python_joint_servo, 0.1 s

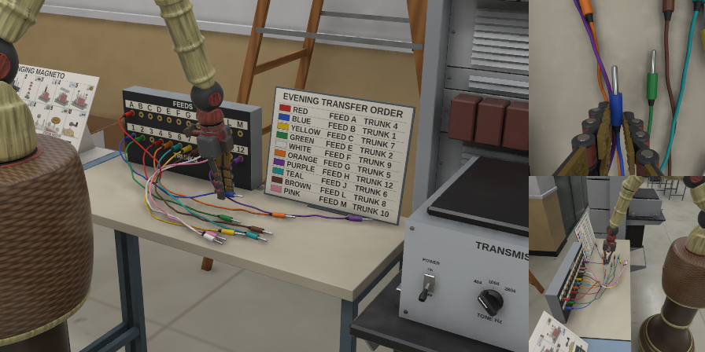R joints 7 36 37 87 8 10 64, 619 -69 65, 17 0 -99, -97 -18 -17, 12. Torso joints 425. Base. Camera -649 -1320 803, 70 61 -36, 65 -76 -1
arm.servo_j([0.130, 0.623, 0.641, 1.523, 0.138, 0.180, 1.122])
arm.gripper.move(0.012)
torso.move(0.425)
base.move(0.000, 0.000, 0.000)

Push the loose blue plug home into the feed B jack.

arm.servo_j([0.096, 0.523, 0.617, 1.583, 0.115, 0.255, 1.092])
arm.gripper.move(0.000)
base.move(0.000, 0.000, -0.001)
